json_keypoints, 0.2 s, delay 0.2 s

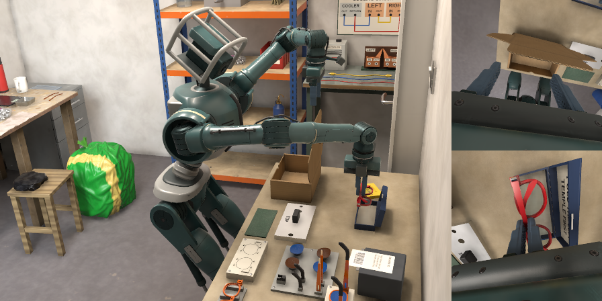R 588 -90 92, 0 1 -100, 100 0 0, 6. L 402 117 336, 0 0 -100, 0 -100 0, 84. Base. Camera 679 -1610 940, -31 85 -42, 95 32 -6
{"right": {"points": [588.7, -90.4, 212.2, 575.5, -89.5, 92.2, 601.4, -89.6, 92.2]}, "left": {"points": [401.7, 117.4, 456.2, 401.8, 65.2, 336.3, 401.6, 169.2, 336.1]}, "base": [0.0, 0.0, 0.000]}

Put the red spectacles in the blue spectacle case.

{"right": {"points": [598.3, -100.9, 164.0, 585.9, -100.1, 43.9, 611.7, -100.2, 44.0]}, "left": {"points": [401.4, 117.2, 456.3, 401.4, 65.0, 336.4, 401.3, 169.0, 336.3]}, "base": [-0.2, -0.1, 0.000]}
